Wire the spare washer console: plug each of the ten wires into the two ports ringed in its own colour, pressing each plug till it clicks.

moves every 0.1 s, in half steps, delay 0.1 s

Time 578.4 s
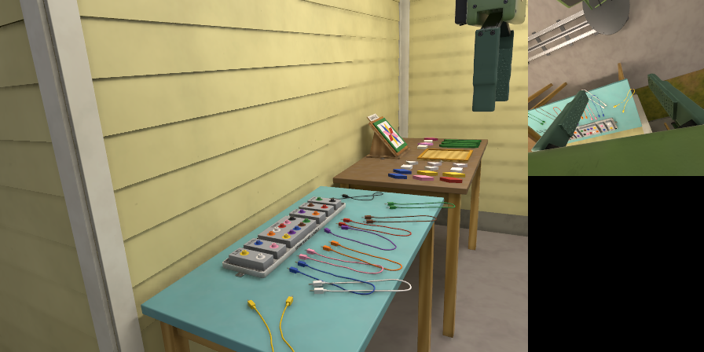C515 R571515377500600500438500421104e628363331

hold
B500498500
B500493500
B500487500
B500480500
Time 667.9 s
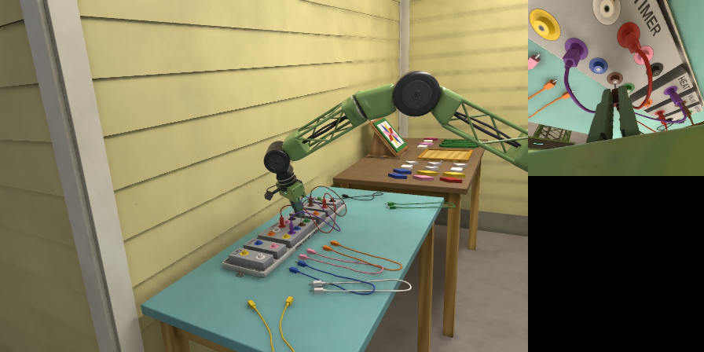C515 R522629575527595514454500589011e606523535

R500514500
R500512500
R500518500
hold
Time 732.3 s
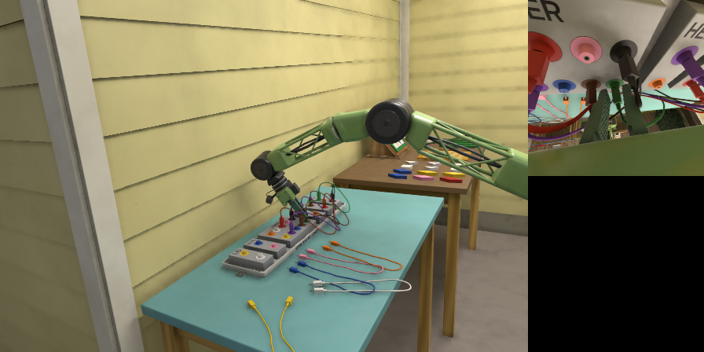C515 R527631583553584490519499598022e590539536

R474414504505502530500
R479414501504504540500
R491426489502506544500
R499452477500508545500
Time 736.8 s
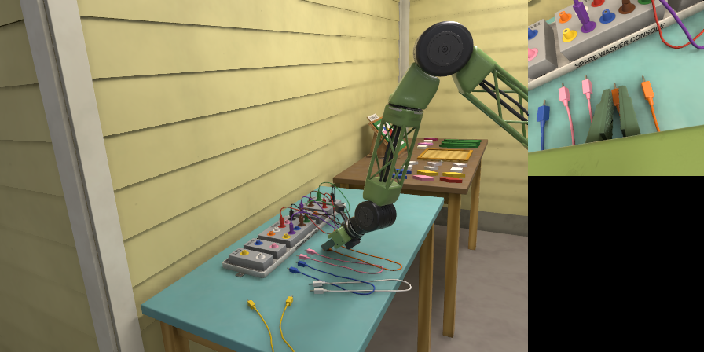C515 R535644544446564555571500571011e608495498

hold
hold
hold
R500472500501498502500
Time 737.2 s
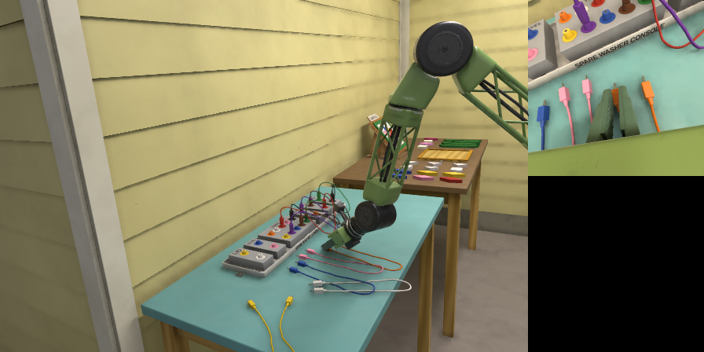C515 R535644544446564555571500571011e608495498

R500444500499494503500
R501428497494484494500
R497432495490472485500
R497432495489466479500
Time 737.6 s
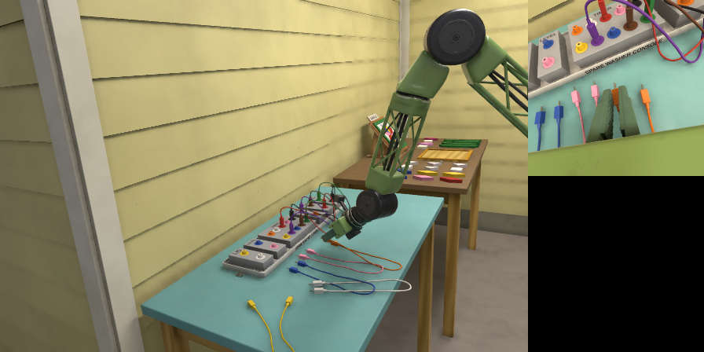C515 R535632544443567548564500576011e620484498

R500436496489462476500
R497438495494460475500
R493438497498458475500
R481444503500458474500
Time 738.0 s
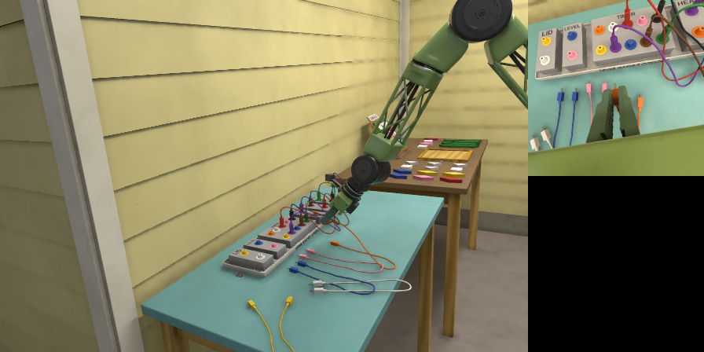C515 R534618542445579528539495592011e634474499

R470452509503460472500
R457464511505460471500
R452476514507460470500
R448490519508462469500
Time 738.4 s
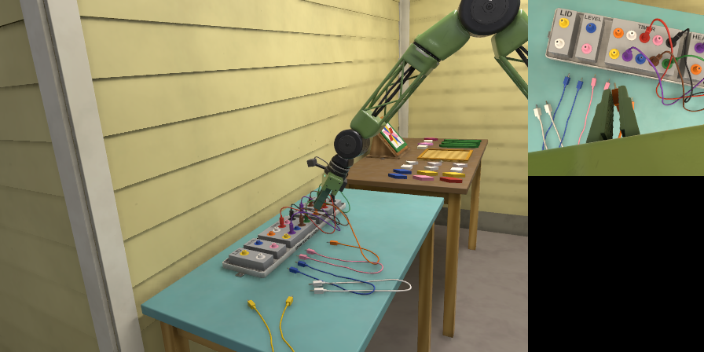C515 R527608545457589515507487599011e632476502

R449496521512464466500
R451498519512466466500
R451498519512468466500
R454498520514470465500
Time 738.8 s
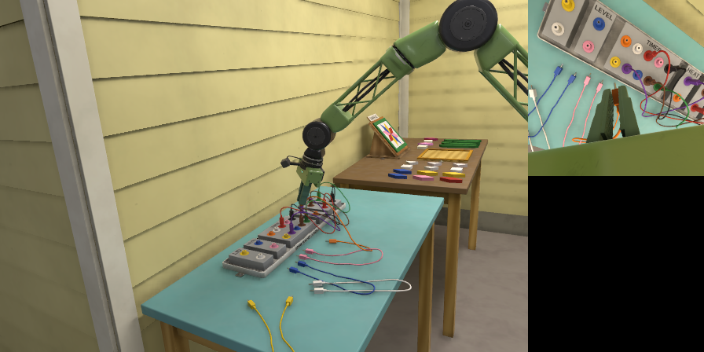C515 R516607549477597513476482596011e619486504

R454498520516472466500
R455498519517474468500
R455498519516478469500
R457500522515482467500
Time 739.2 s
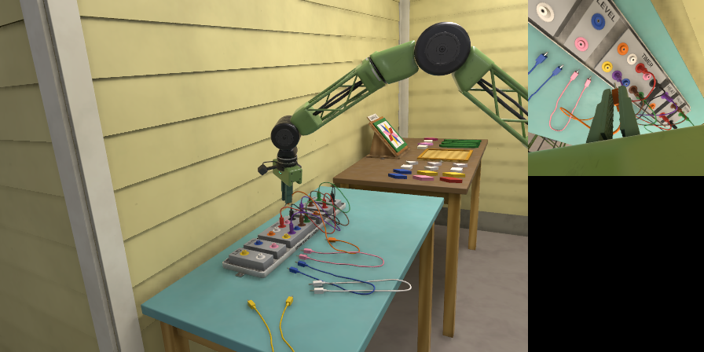C515 R506606553499598521452481586011e605500505

R459504521516484466500
R461512517517486468500
R466520517516488466500
R475536516516492462500
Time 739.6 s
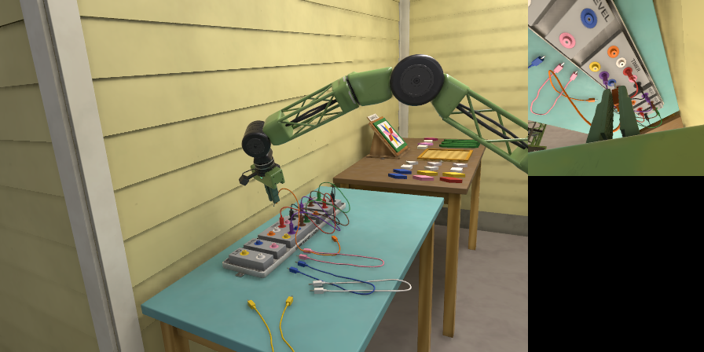C515 R498607558520592533439486578011e589519504

R481552512516494462500
R490562506510496467500
R498570504506498475500
R501564502502500485500
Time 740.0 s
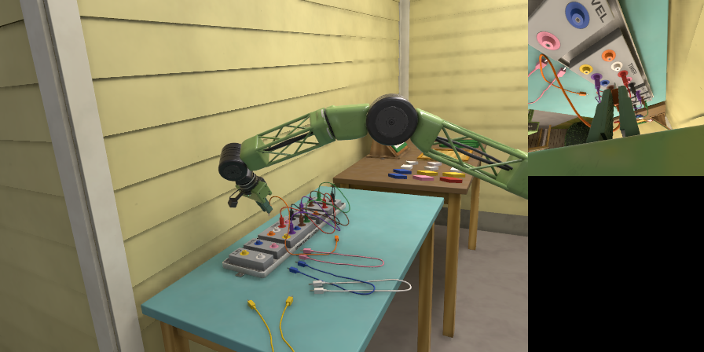C515 R494619560541581541433496574011e575542504

R502552499500500493500
R502528499
hold
hold
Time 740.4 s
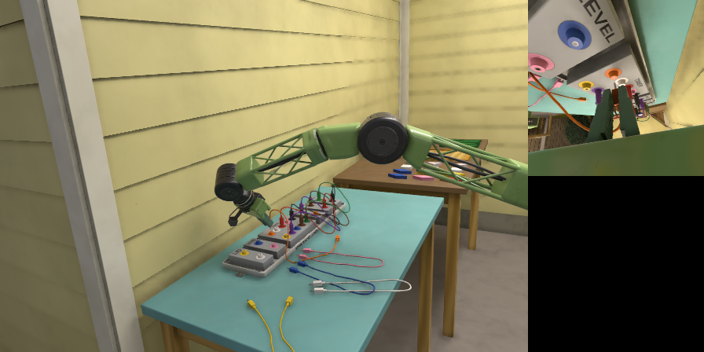C515 R494628560546579542433500574011e573547504

hold
hold
hold
hold
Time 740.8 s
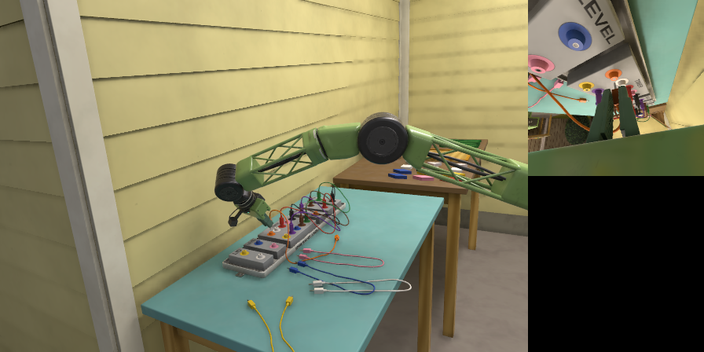C515 R494628560545579541433500574011e573547504

hold
hold
hold
hold
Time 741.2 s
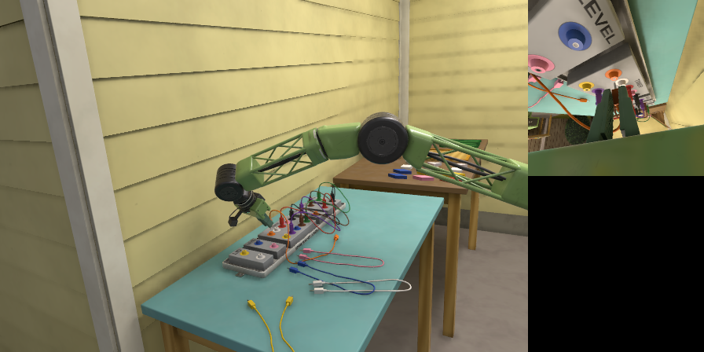C515 R494628560545579541433499574011e573547504

hold
hold
hold
hold
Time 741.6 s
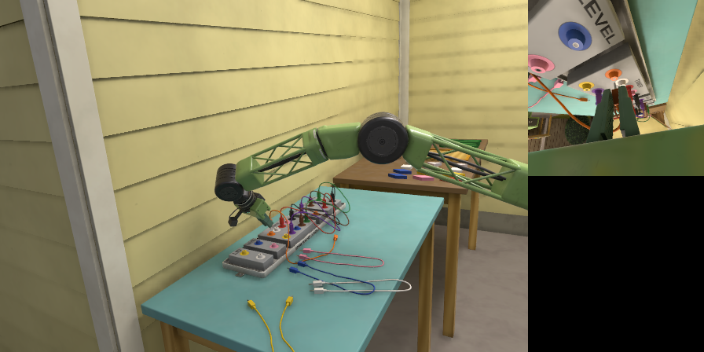C515 R494628560545579541433499574011e573547504

hold
hold
hold
hold
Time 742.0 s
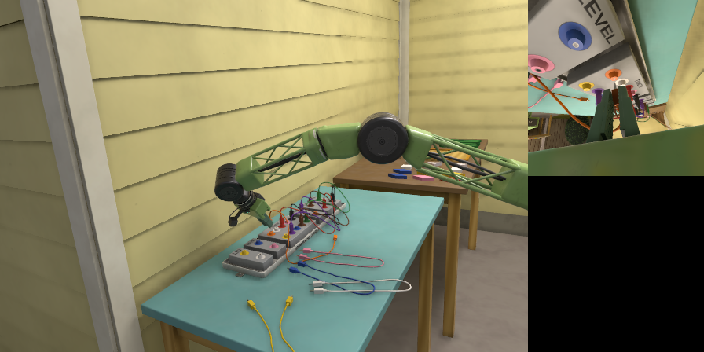C515 R494628560545579541433499574011e573547504

hold
hold
R501502502
R502506503
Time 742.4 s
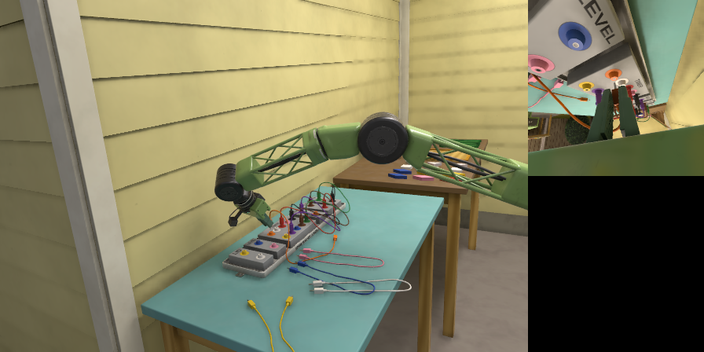C515 R494628560545579541433499574011e573547504

R501508502
R500508500
R500510500
R500514500
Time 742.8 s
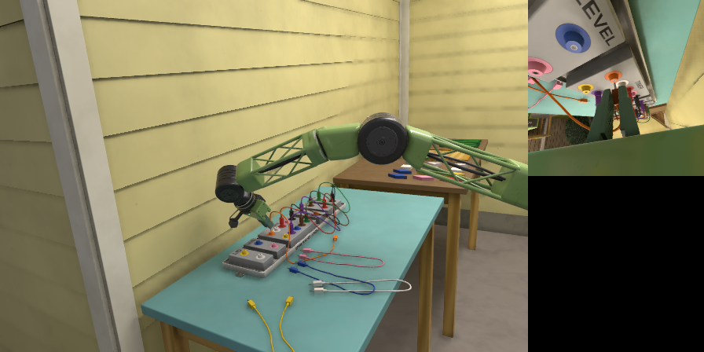C515 R495629561545579541433499574011e573548505

R500516500
R500520500
R500522500
R500524500
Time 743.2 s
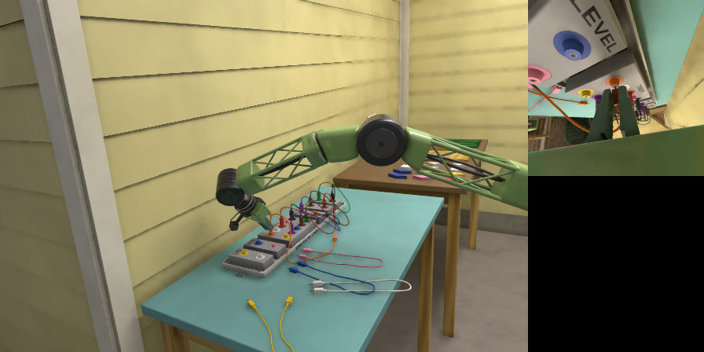C515 R495632561545579542433499574011e572549505

R500528500
R500528500
hold
R500530500
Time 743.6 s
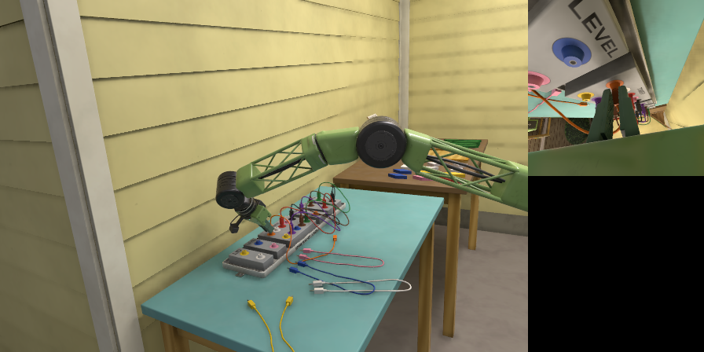C515 R495633561546578543433499574011e572550504

hold
hold
R500512500
R500498500
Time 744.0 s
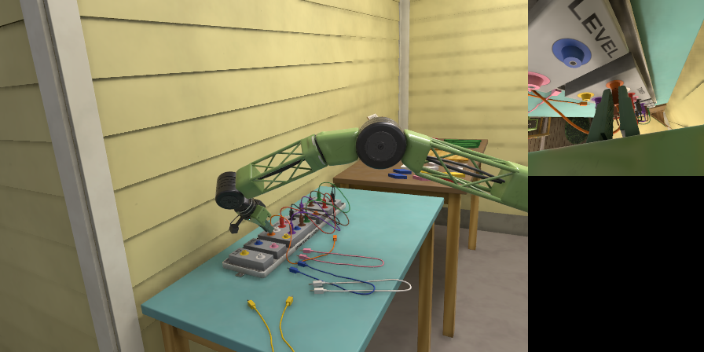C515 R495633561546578543433499574011e572550504

R500496500497500502500
hold
hold
R500500500
hold
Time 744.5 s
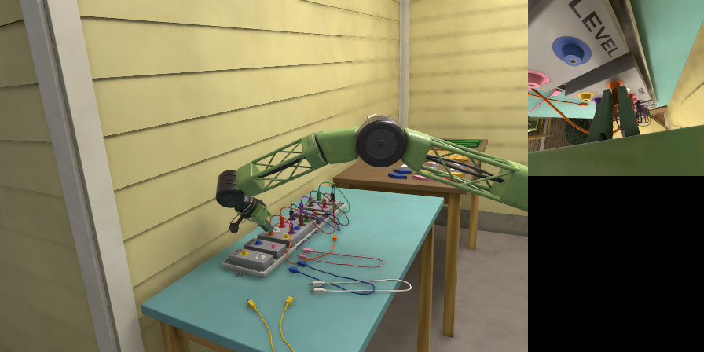C515 R495633561546579541433500574011e572549505

hold
hold
R500500500500500500511
hold
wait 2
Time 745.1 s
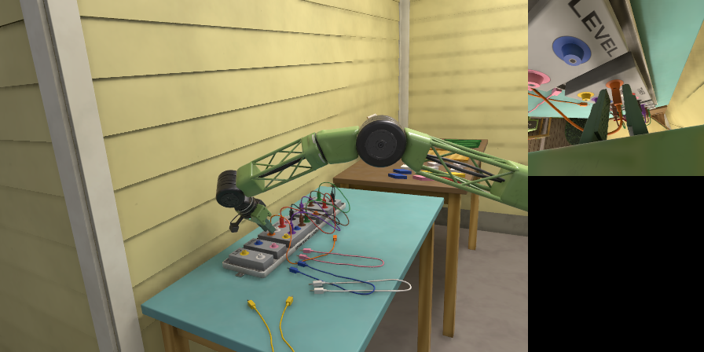C515 R495633561546579541433500574022e572549505

R495490496501500502500
R488464489500498504500
R481438481498496511500
R478426481485496521500
